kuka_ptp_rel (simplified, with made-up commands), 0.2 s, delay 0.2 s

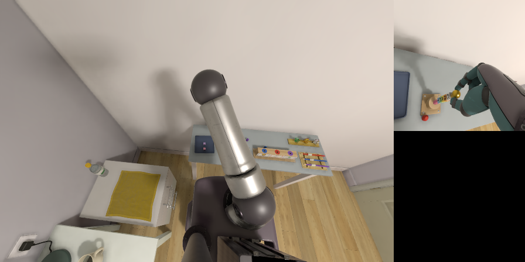R joints -31 59 -25 124 15 -26 36, 461 -11 189, 0 0 -100, 88 -48 0, 7, tips 17 30 124, 18 61 126, 7 45 63, -10 42 56, -22 42 51. Torso joints 886. Base. Head 5 59. Camera 10 162 996, 52 4 -85, 9 -100 0

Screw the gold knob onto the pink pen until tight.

PTP_REL {A1 8.49, A2 0.01, A3 0.07, A4 -2.22, A5 -25.34, A6 -6.50, A7 -4.38}
GRIP(14.0)
SET_index({index_x 0.1, index_y 1.8, index_z -0.1})
SET_middle({middle_x 0.0, middle_y 0.0, middle_z 2.1})
SET_ring({ring_x 0.0, ring_y 0.4, ring_z 1.1})
SET_little({little_x -0.3, little_y -1.0, little_z 1.1})
